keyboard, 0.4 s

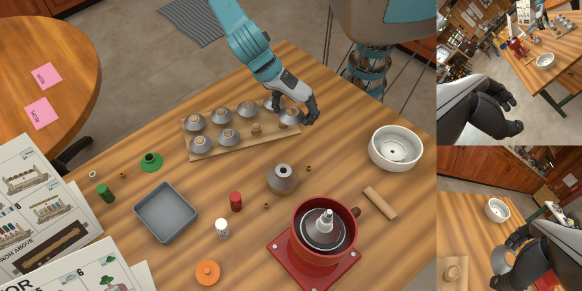R 118 652 532, 1 100 0, 88 -1 -47, 59, tips 15 9 124, 24 83 125, 7 84 125. L 807 451 535, 0 100 0, 77 0 64, 28, tips 15 -26 124, 24 -68 125, 6 -68 125. Base. Camera 788, -8 82 57, 100 10 0

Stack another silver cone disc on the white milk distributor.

R> d6 r38 s73 i1 e13 x4
